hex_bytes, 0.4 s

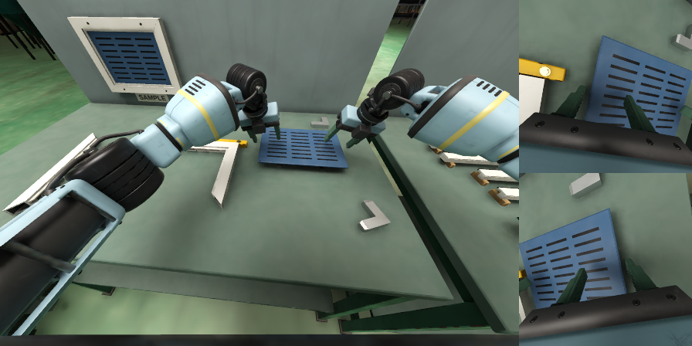R 259 342 462, -20 92 35, 97 25 -9, 70. L 23 341 484, 25 92 30, 97 -24 -9, 70. Base. Head 0 47. Camera 403, 0 73 68, 100 0 0

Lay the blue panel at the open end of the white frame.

7D17DC8DB8008008005D77C982A8DA8008008005DA800800800800800
